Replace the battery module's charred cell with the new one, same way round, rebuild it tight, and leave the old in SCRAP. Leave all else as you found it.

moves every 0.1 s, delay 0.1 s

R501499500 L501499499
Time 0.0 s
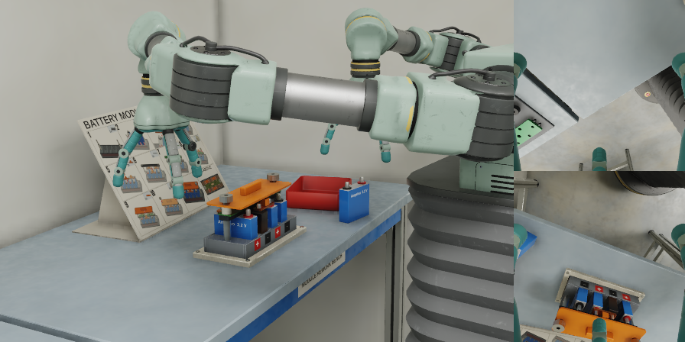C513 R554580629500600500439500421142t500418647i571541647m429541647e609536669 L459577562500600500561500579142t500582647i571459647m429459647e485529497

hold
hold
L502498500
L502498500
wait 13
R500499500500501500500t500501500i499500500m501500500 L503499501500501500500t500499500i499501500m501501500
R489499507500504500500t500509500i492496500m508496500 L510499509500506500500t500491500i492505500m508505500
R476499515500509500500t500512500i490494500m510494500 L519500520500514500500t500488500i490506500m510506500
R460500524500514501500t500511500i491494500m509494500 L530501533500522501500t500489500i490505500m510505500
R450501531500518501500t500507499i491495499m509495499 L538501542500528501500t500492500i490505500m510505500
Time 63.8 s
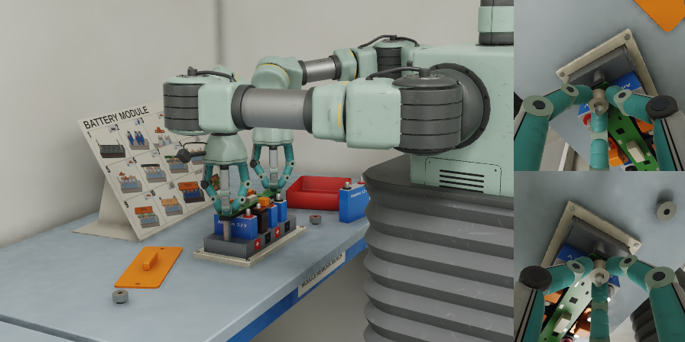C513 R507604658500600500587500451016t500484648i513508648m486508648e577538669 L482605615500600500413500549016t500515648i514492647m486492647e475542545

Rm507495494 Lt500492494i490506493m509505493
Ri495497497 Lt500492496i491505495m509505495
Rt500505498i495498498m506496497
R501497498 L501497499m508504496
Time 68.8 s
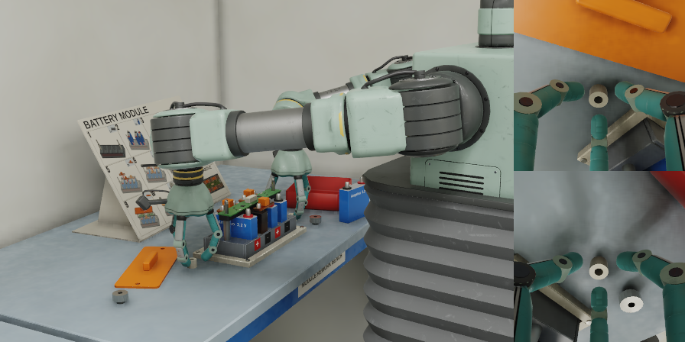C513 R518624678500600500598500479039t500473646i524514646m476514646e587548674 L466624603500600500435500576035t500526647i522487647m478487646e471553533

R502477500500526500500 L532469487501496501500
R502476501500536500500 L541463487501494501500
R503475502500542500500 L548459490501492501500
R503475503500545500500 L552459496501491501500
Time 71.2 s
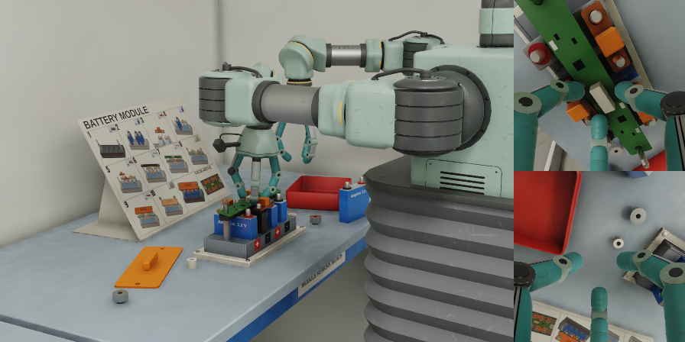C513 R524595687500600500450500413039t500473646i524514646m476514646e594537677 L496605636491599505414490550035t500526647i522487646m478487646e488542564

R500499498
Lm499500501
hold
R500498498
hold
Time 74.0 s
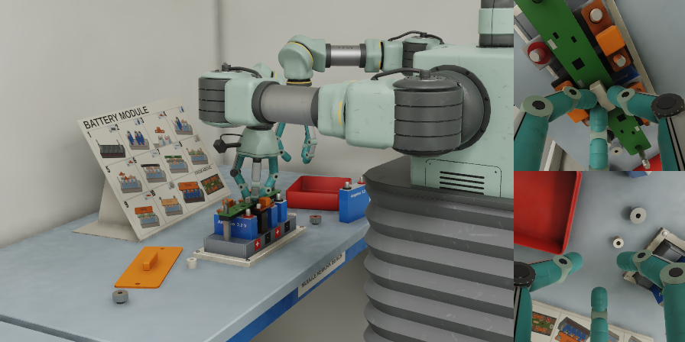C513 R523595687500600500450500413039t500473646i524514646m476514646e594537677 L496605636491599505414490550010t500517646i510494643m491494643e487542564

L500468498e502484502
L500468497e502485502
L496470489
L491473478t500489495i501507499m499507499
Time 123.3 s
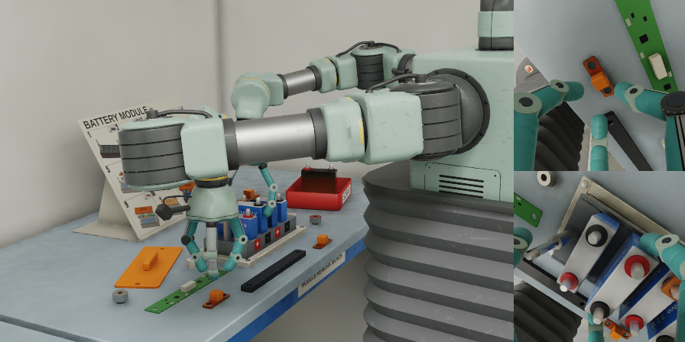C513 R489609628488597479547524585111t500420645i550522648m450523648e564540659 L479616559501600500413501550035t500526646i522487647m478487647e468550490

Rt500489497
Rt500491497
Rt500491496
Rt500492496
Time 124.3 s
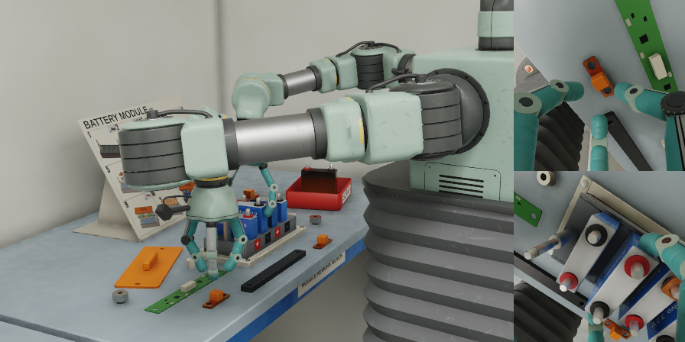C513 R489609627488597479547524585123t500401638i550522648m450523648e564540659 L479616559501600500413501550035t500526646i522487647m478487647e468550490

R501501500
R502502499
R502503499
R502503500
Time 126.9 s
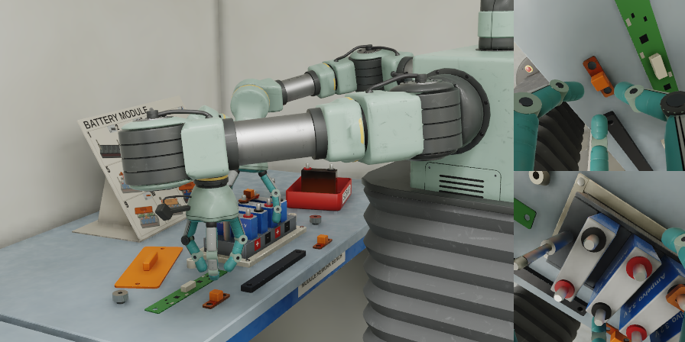C513 R489613627489597480548523585142t500407641i563536647m437536646e563542658 L479616559501600500413501550035t500526646i522487647m478487647e468550490

hold
L502509500
L503519500
L503525500
L503522501
L502517500
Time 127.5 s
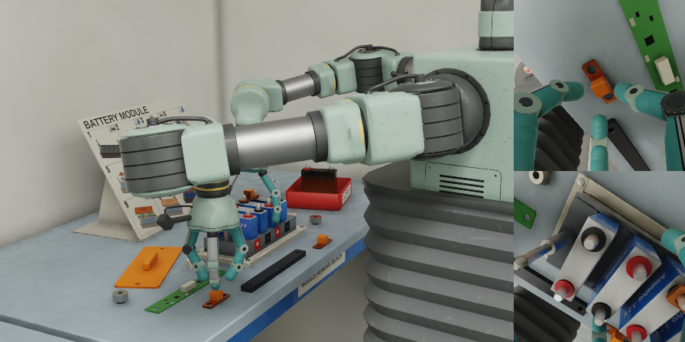C513 R489613627489597480548523585142t500407641i563536647m437536646e563542658 L480623559501600500413501550035t500526646i522487647m478487647e468554491

L502513500
hold
L501502500
hold
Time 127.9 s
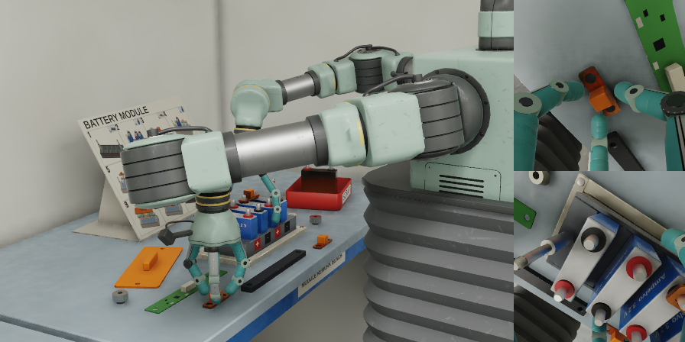C513 R489613627489597480548523585142t500407641i563536647m437536646e563542658 L480627559501600500413501550035t500526646i522487647m478487647e469556491

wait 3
L502498501
hold
hold
Lt500492500i493505500m507504500
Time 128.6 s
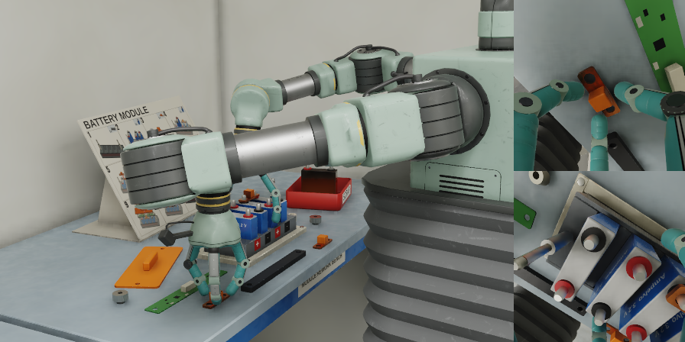C513 R489613627489597480548523585142t500407641i563536647m437536646e563542658 L480627559501600500413501550035t500525646i522487647m478487647e469556491

Lt500488500i490506500m510506500
Lt500488500i489506500m511506500
Lt500499500i497502499m503501499
Lt500498497i495503496m505503496
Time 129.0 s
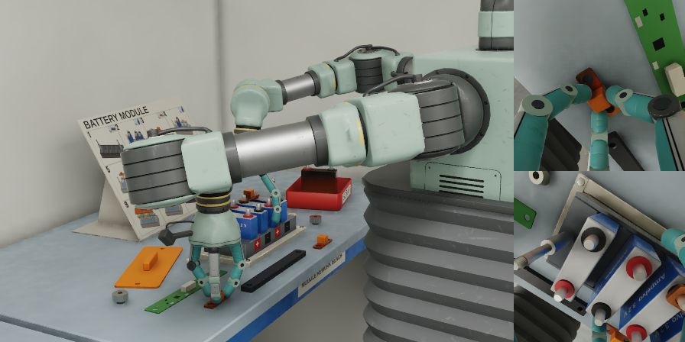C513 R489613627489597480548523585142t500407641i563536647m437536646e563542658 L480627559500600500413500550018t500516647i515491648m484491648e468556491

L502499500t500498497
hold
Lm504501498
hold
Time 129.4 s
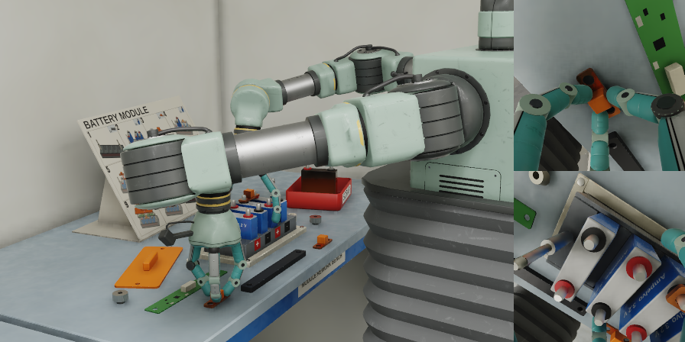C513 R489613627489597480548523585142t500407641i563536647m437536646e563542658 L480627559501600500413501550018t500517645i515492646m485492646e469556491

hold
R502488500 L501492500t500497499i495502498m505502498
R502477500500500501500 L501485500
R501468501 L501474502i494502498
R503467502 L502466506
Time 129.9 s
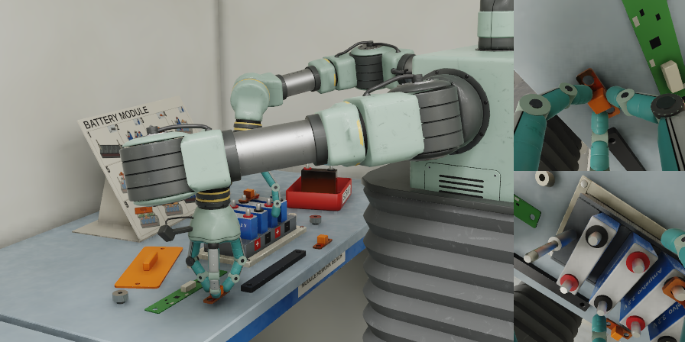C513 R489607627488597480548523585142t500407641i563536647m437536646e564538659 L480623559500600500413501550018t500516646i515492646m485492646e468554491

R507469509500504500500 L502455518
R513472518501510499500 L502449531
R521478533502522498500 L503450545
R528484545503533496500 L504456554
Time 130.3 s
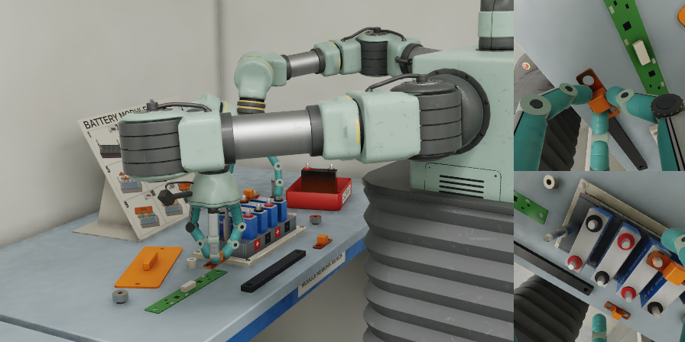C513 R494596635486598484562521576142t500406641i563536647m437536646e568532662 L480605571500600500413500550018t500516646i515492646m485492646e467545500

R532489554504541495500 L504465560
R533493556504544495500 L503471564
R533495555503544494500 L503477565
R534498555502544494500 L503481567
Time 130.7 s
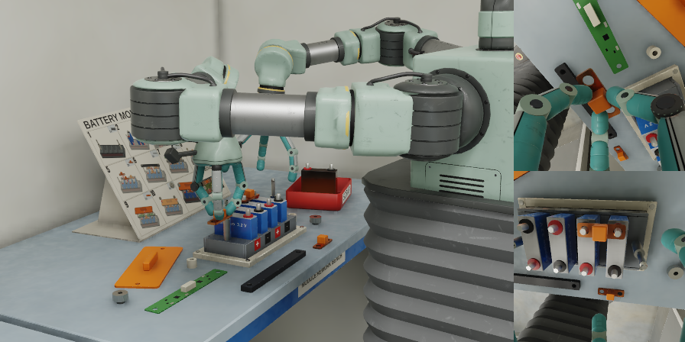C513 R504594653487599494591514539142t500406641i563536647m437536646e581528670 L481596591501600499413501550018t500516646i515492646m485492646e468538522

R533499555501544493500 L503486567
R533501555501544493500 L503491568
R532501554500543493500 L503497566
R530501551500540494500 L503502562
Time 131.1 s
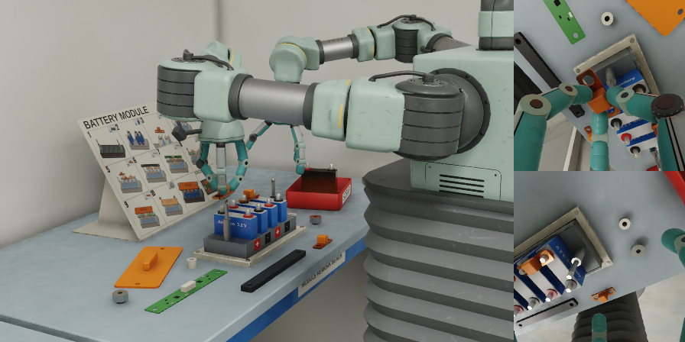C513 R516595673494600500599506486142t500406641i563536647m437536646e590527674 L482593616501600499413501550018t500516646i515492646m485492646e476535546

R525501543499534495500 L503509549
R519501531499525496500 L502514533
R511500516499515497500 L500517515
R504499505 L499516504
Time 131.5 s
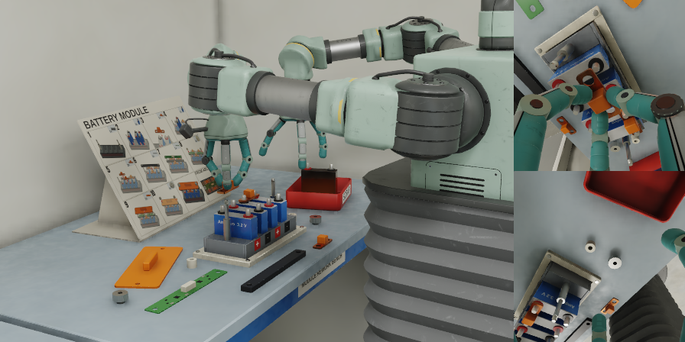C513 R524596687499600499588500452142t500406641i563536647m437536646e594528675 L483597631501600499413501550018t500516646i515492646m485492646e485538560

L499511498
Li494503497
hold
hold
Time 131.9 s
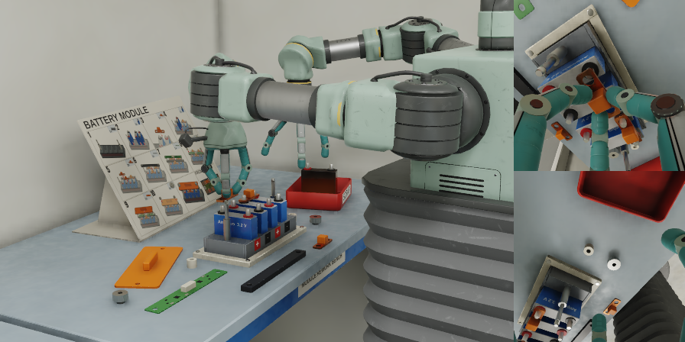C513 R523596687500600499587500451142t500406641i563536647m437536646e593528675 L482600631501600500413501550018t500516646i515492646m485492646e485540560

hold
hold
R500498497
R499498496 L500499496
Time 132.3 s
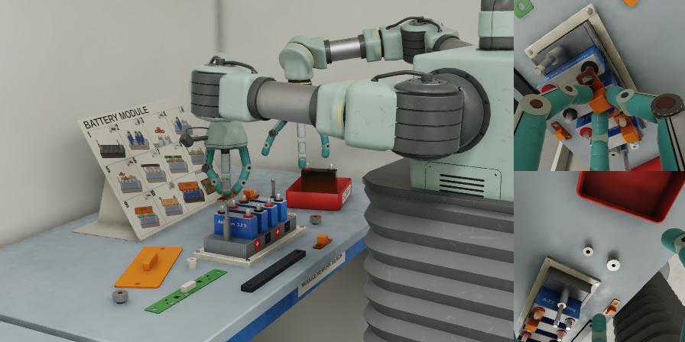C513 R523596687500600499587500451142t500406641i563536647m437536646e593528675 L483600631500600500413501550018t500516646i515492646m485492646e485540560

hold
hold
hold
hold
Rt500520506i493496500m507496500
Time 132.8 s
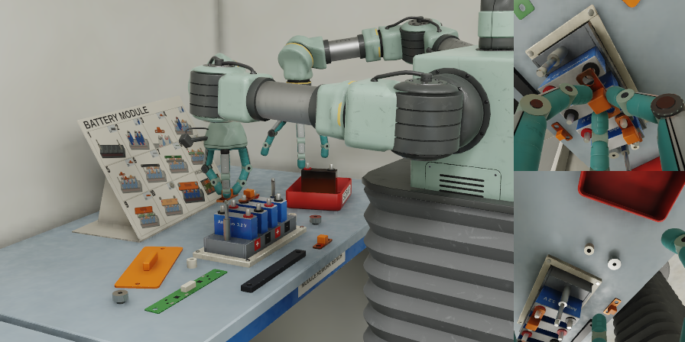C513 R523596687500600499587500451142t500406641i563536647m437536646e593528675 L482600631500600500413501550018t500516646i515492646m485492646e484540560

Rt500524506i489494500m511494500 L501499498500501500500
Rt500521504i489494500m511494500 L501501499500502500500
Rt500512501i489494500m511494500 L501503499
Rt500507500i489494500m511494500 L501504498
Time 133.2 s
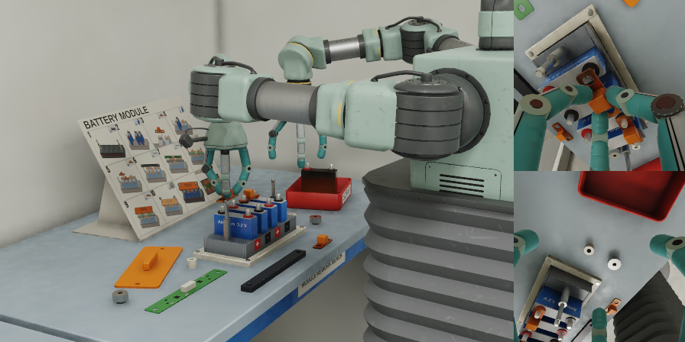C513 R523596687500600499587500451104t500434647i549528647m451528646e593528675 L483601631500600500414501551018t500516646i515492646m485492646e485540560

Rt500506500i489494500m511494500 L501504498
Rt500508500i489494500m511494500 L500505498
Rt500510500i490494500m510494500 L500505498
Rt500512500i490494500m510494500 L500505498
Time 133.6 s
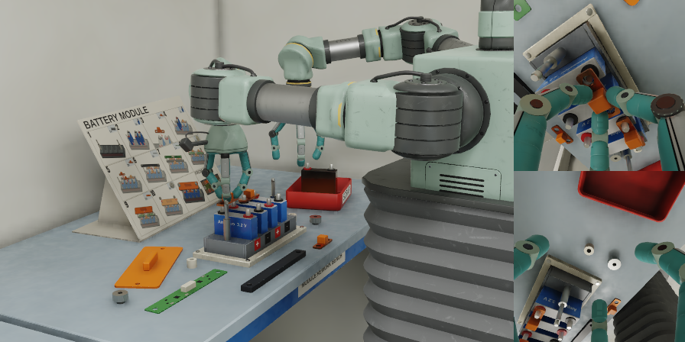C513 R523596687500600499587500451081t500442647i538522647m462522647e593528675 L482603631501600499414501551018t500516646i515492646m485492646e485542560

Rt500511500i490494500m510494500 L501504498
Rt500510500i490494500m510494500 L501504498
Rt500512500i491495500m509495500 L501504498
Rt500512500i495497500m504497500 L500504498
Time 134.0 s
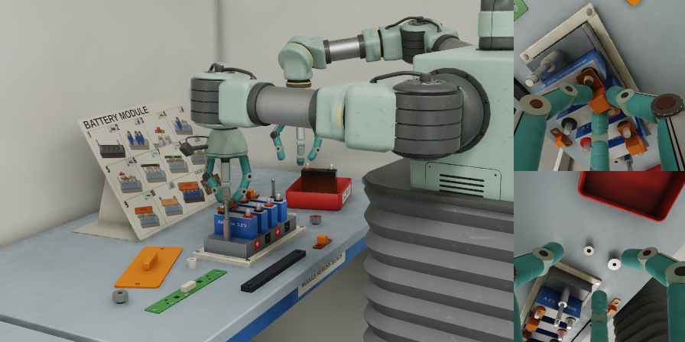C513 R523596687500600499587500451053t500456647i526515647m474515647e593528675 L483605631500600500414501552018t500516646i515492646m485492646e485543560

Rt500512500i497498500m503498500
Rt500513500m502499500
Rt500504499i494497498m506497498
R500498498t500513495i482489491m519489491 Li495503498m506501498
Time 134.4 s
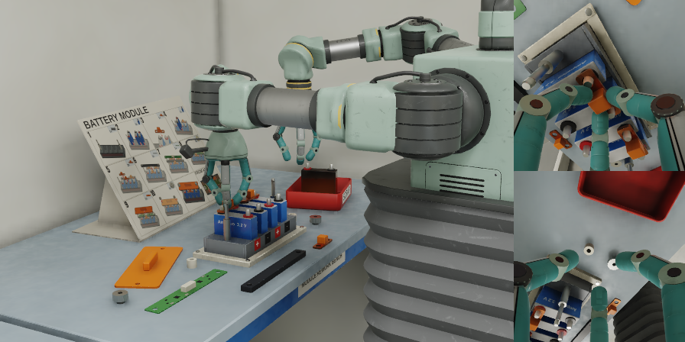C513 R523596687500600499587500451038t500471647i522513646m478513646e593528675 L483606631500600500414501551018t500516646i514492646m484492646e485543560

Rt500503499i497498499m503498499
R501498492t500510498i492496497m508496497 Lt500498500i497501499m503501499
R504499481t500496502i508505504m491505504 Lt500499500i499500500m500501500
R507500466t500497502i509505503m491505503 Lt500502500i501499500m499500500
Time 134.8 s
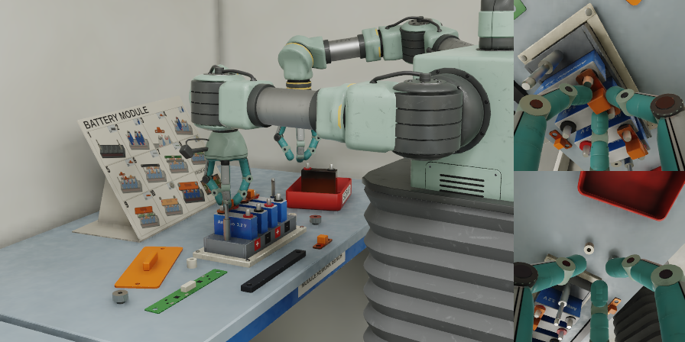C513 R523596685500600499587500451019t500478644i513508643m486508643e594528675 L482606631500600499414501551018t500516646i515491646m484491646e485543560

R510501451 Lt500503500i502499500m498499500
R511503441 Lt500504500i504498500m497498500
R512505436i502501501m498501501 Lt500507500i508496500m493496500
R512508435500500500500 L501496498t500508500i510495500m493495500
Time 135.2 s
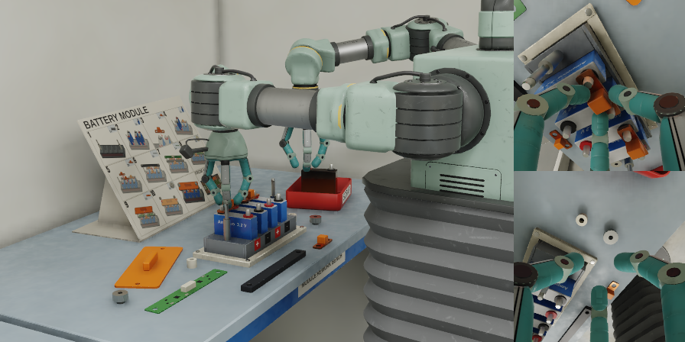C513 R527597666499600500587500451036t500474647i522513646m478513646e597528676 L482606631500600499414501551027t500521646i518489646m480490646e485543560

R512511435 L501489498i506497500m495497500
R512515437 L501480496500499500500m498498500
R511521439 L502472490500496500500
R510526448 L504472477500487500500
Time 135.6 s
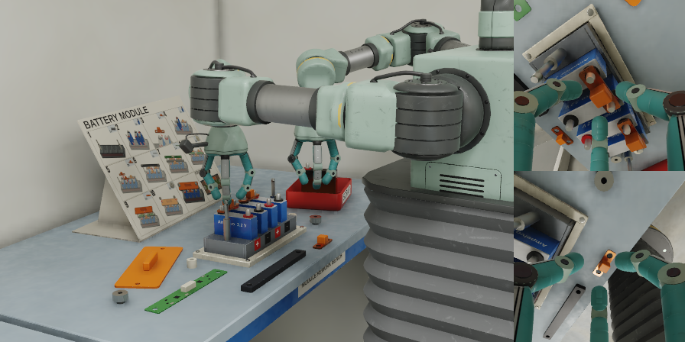C513 R531603643499600500587501451037t500474647i523513647m477513647e593531676 L483601630500600499413501550039t500527646i524486646m476486646e484540559

R507530460 L508479459500474500500t500501500
R504529476500501500500 L511489444500462500500
R502525488 L512500436500456500500
R501517495 L513509434500454500500e475524446
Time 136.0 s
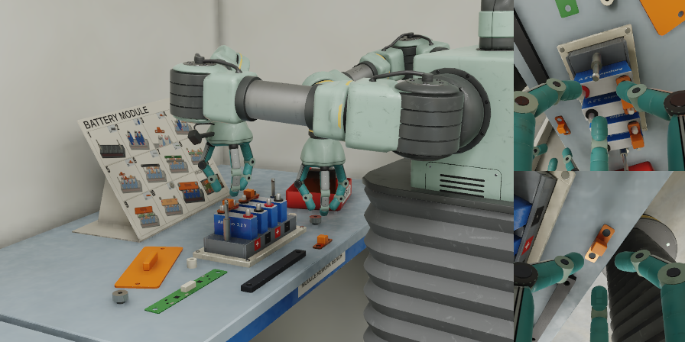C513 R533613633500600500587500450037t500474647i523513647m477513647e587539674 L486596613500600500401500513040t500528646i524486646m476486646e475539543

L513516435500454499500
L514521436499454499500
L513524438499454499500
L513528441499455500500
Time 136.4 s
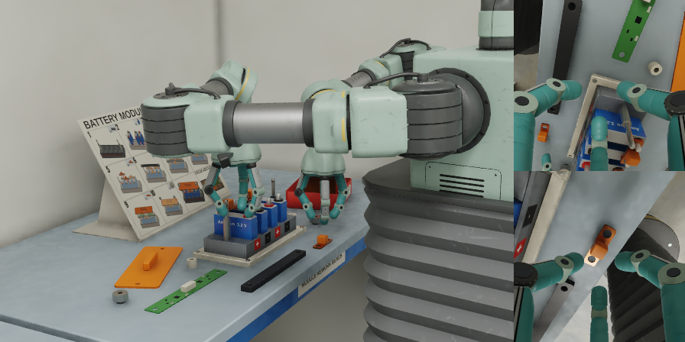C513 R533616632499600500587500450037t500474647i523513647m477513647e587540674 L490603590500600500410500457040t500528646i524486646m476486646e468550523

L511532446499456500500
L510533455499461500500
L507530469499468499500
L505523482500478499500
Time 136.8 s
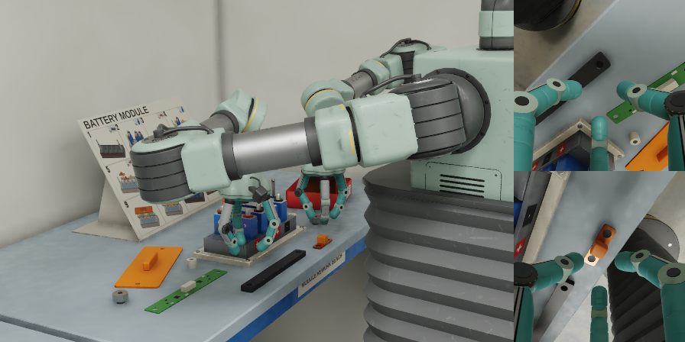C513 R533616632500600500587500450037t500474647i523513647m477513647e587540674 L493616572501600500445500417040t500528646i524486646m476486646e468562508

hold
L501504498500496500500
hold
hold
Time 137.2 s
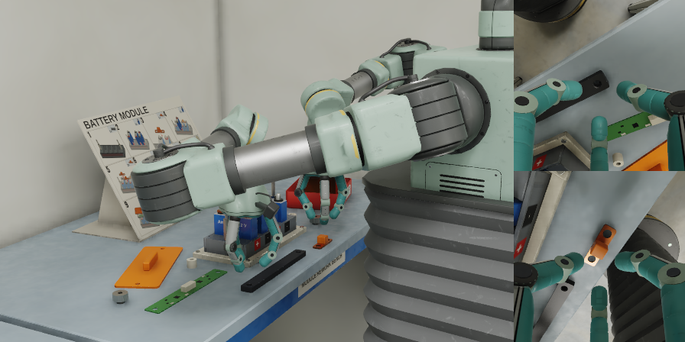C513 R533616632500600500587500450037t500474647i523513647m477513647e587540674 L493618572501600500450500413040t500528646i524486646m476486646e469566506

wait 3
R502500500 L501499501
hold
hold
R501499500 L501498500
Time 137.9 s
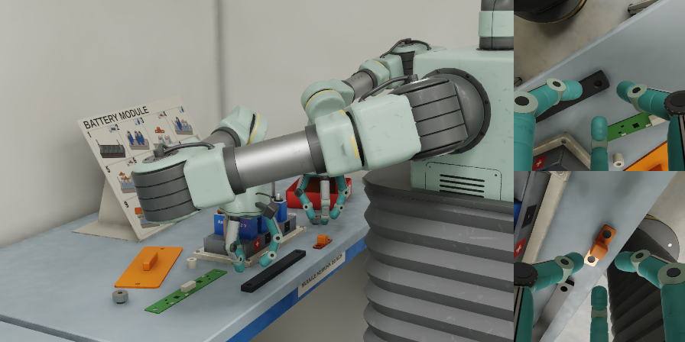C513 R533616632500600500587500450037t500474647i523513647m477513647e587540674 L494618572501600500450500413040t500528646i524486646m476486646e469566506

hold
hold
R501509500500499500500
R501519500
R502525500
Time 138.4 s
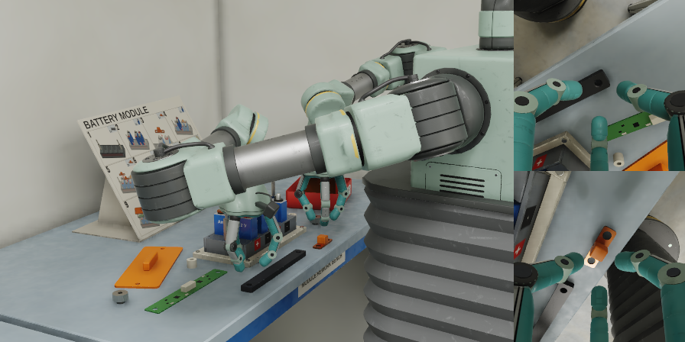C513 R533619633500600500587500451037t500474647i523513647m477513647e587542674 L494618572501600500450500413040t500528646i524486646m476486646e469565506

R501522500
R501517500
R501513499
R501507499
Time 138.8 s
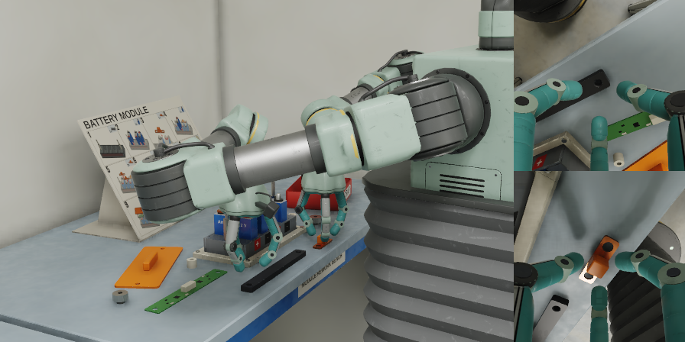C513 R533626633500600500587500451037t500474647i523513647m477513647e587547674 L493618572501600500450500413040t500528646i524486646m476486646e469565506

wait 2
R501499500
hold
Rt500504500i496498500m504498500
Rt500512500i489494500m510494500
Rt500512500i489494500m511494500
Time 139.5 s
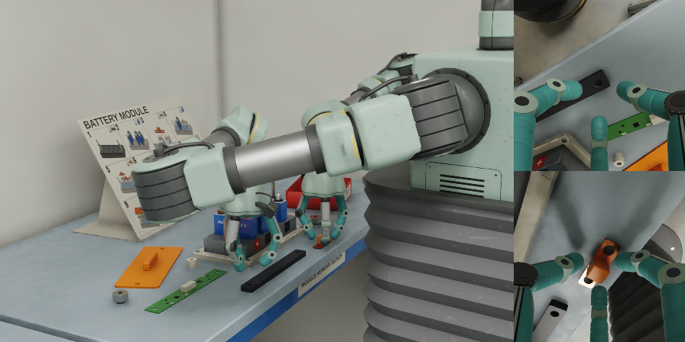C513 R533627633500600500587500451032t500476647i521512647m479512647e587548674 L493618572501600500450500413040t500528646i524486646m476486646e469565506

Rt500511500i490494500m510494500
Rt500502498i496498497m504498497
Rt500503497i493497495m507497495
hold
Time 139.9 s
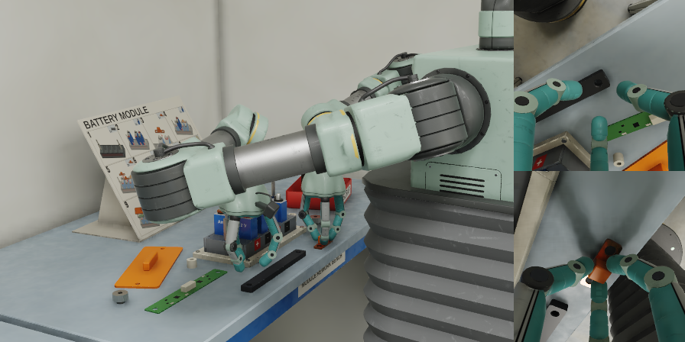C513 R533627633500600500587500451018t500484647i515508647m485508647e587548674 L493618572501600500450500413040t500528646i524486646m476486646e469565506

hold
Rm506498497
hold
Ri494498497
hold
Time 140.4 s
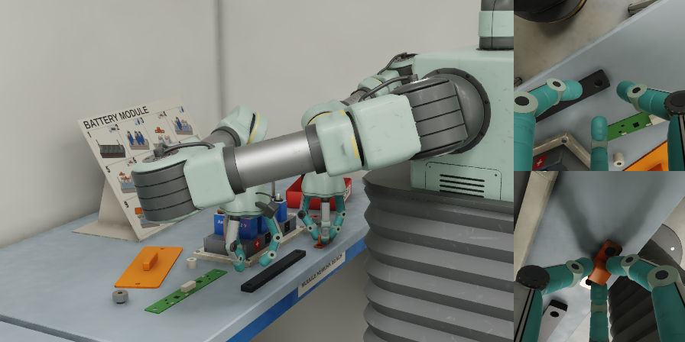C513 R533627633500600500587500451017t500485646i515508646m485508646e587548674 L493618572501600500450500413040t500528646i524486646m476486646e469565506

hold
R501493499
R501486499
R499474500
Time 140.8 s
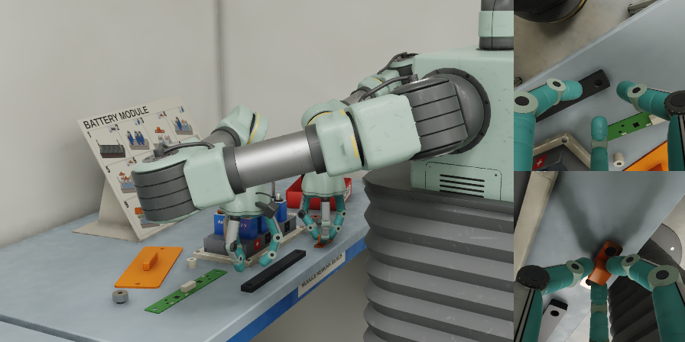C513 R533626633500600500587500451017t500485646i515508646m485508646e587547674 L493618572501600500450500413040t500528646i524486646m476486646e469565506

R495465500
R486453500
R475445499
R463444499
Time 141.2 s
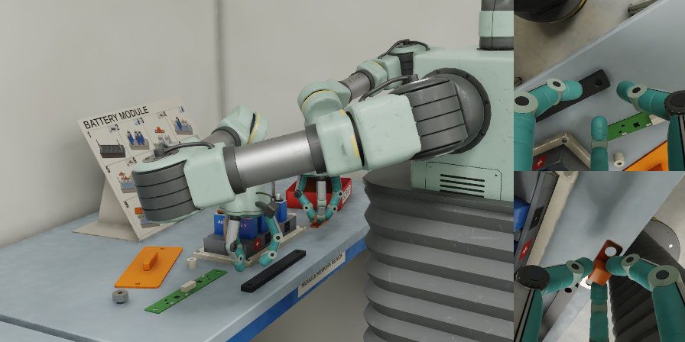C513 R527608633499600500587500451017t500485646i515508646m485508646e585537673 L494618572501600500450500413040t500528646i524486646m476486646e469565506

R454449499500501500500
R447459500
R446470500
R455487500
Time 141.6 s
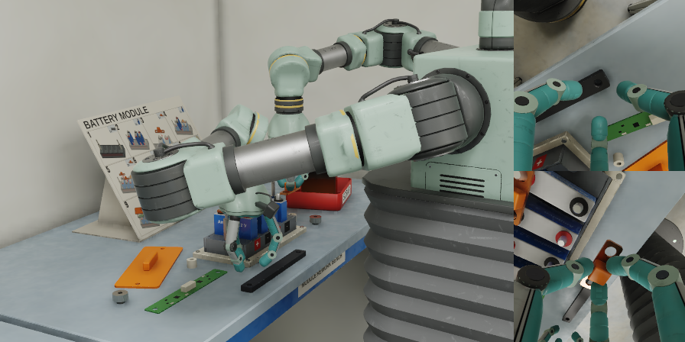C513 R510595633500600499587500451017t500485646i515508646m485508646e573528665 L493618572501600500450500413040t500528646i524486646m476486646e469565506

R469503499
R484513500
R495516500
R501511501
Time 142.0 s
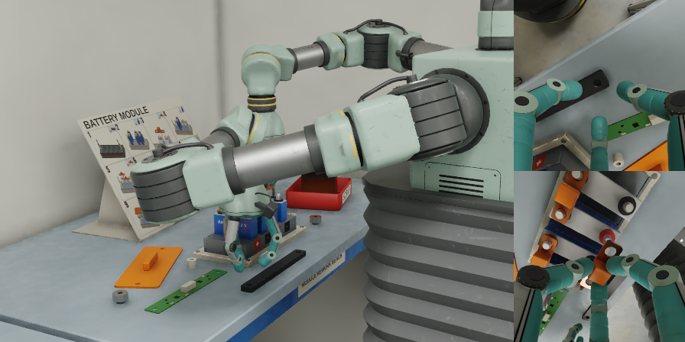C513 R501598633500600500587500450017t500485646i515508646m485508646e566530660 L493618572501600500450500413040t500528646i524486646m476486646e469565506

hold
L502499500
hold
hold
R501499499
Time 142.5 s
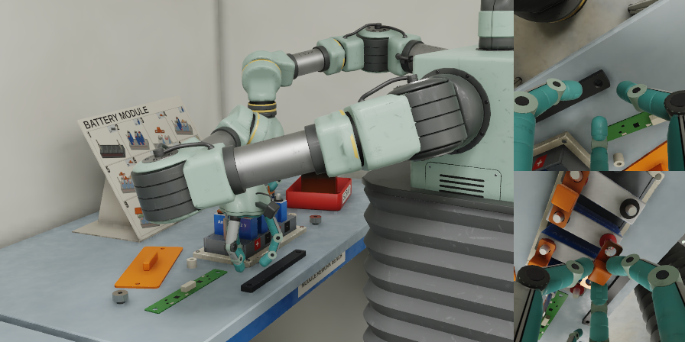C513 R501600633500600500587500451017t500485646i515508646m485508646e566531660 L494618572501600500450500413040t500528646i524486646m476486646e469566506

R500500499
R500501499
R501503500
R502504500
R502505500
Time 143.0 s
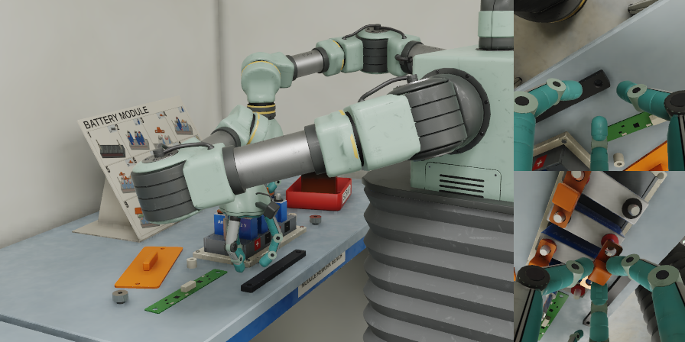C513 R501601633500600500587500451017t500485646i515508646m485508646e566532660 L494618572501600500450500413040t500528646i524486646m476486646e469566507

R501505500
R501505500
R501505500
R502505499
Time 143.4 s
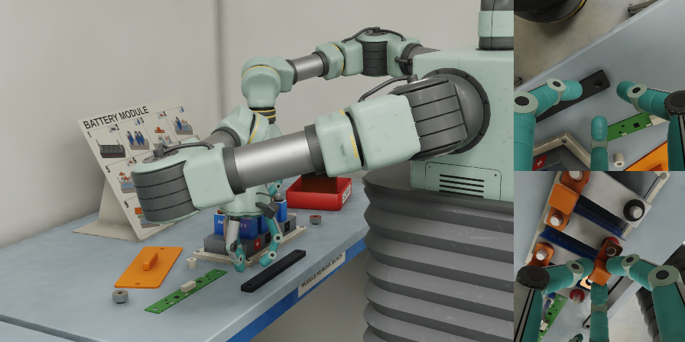C513 R501604633500600500587500450017t500485646i515508646m485508646e566533660 L494618572501600500450500413040t500528646i524486646m476486646e469566507

R502506499
R502506499t500502499i493498497m507499497
R501504500
Ri493499497
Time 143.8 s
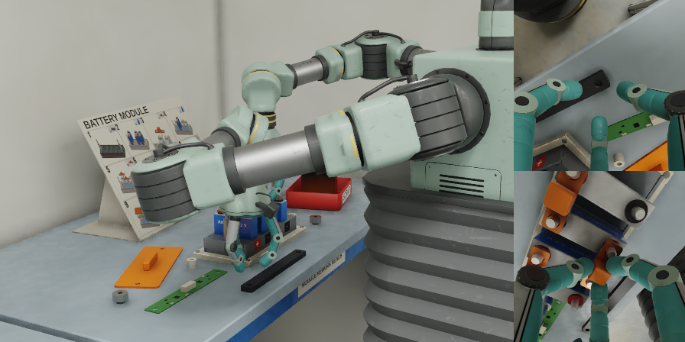C513 R501606633500600500587500450017t500485646i515509646m485509646e566535660 L494618572501600500450500413040t500528646i524486646m476486646e469566507

R501500500
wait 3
Rt500501500i497499499m503499499
Rt500499500i500499500m500499500
Rt500498500i501501500m499501500
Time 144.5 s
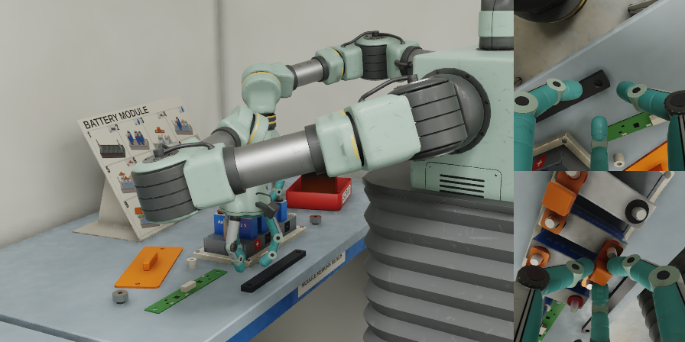C513 R501606633500600500587500451018t500485646i515509646m485510646e566535660 L494618572501600500450500413040t500528646i524486646m476486646e469566507

Rt500497500i502501500m498501500
Rt500496500i503502500m497502500
Rt500491500i508504500m492504500
Rt500491500i510505500m490505500
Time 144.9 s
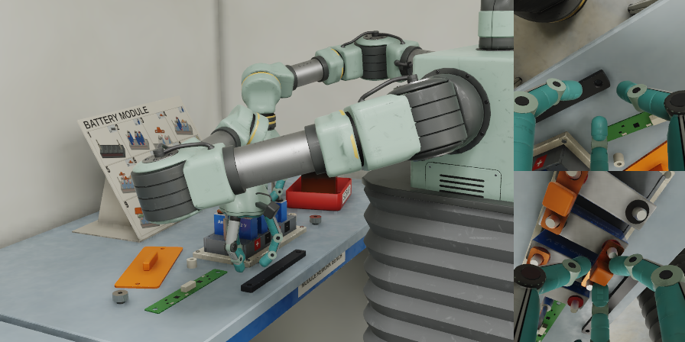C513 R501606633500600500587500450027t500479646i518511646m482512646e566535660 L494618572501600500450500413040t500528646i524486646m476486646e469566507

Rt500493501i510505501m490504501
Ri504502501m497501501
Ri500499500m501499500
Rm502499500
hold
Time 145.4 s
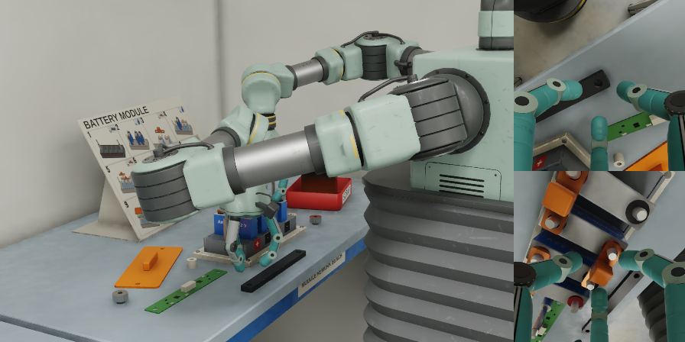C513 R501606633500600500587500451041t500472647i525514646m475514647e566535660 L494618572501600500450500413040t500528646i524486646m476486646e469566507

hold
Ri499500500
R502495500
R502488500
R503482498500504500500
R506480495500509500500
R512483490500519500500
